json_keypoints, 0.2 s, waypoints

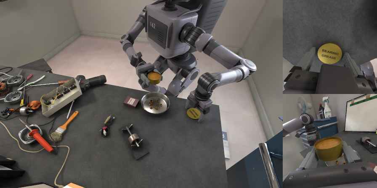R 368 332 125, 0 100 0, 100 0 0, 67. L 255 543 14, 2 0 -100, 0 -100 0, 84. Camera 690 795 610, -32 -61 -72, -88 48 -2
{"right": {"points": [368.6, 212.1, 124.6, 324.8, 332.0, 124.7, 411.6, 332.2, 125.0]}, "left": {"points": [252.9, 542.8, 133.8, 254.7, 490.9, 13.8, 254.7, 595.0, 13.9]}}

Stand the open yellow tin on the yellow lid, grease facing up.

{"right": {"points": [368.6, 212.0, 125.0, 329.8, 331.8, 125.1, 406.5, 332.1, 125.4]}, "left": {"points": [253.7, 541.4, 166.3, 256.1, 489.7, 46.2, 256.0, 593.8, 46.5]}}
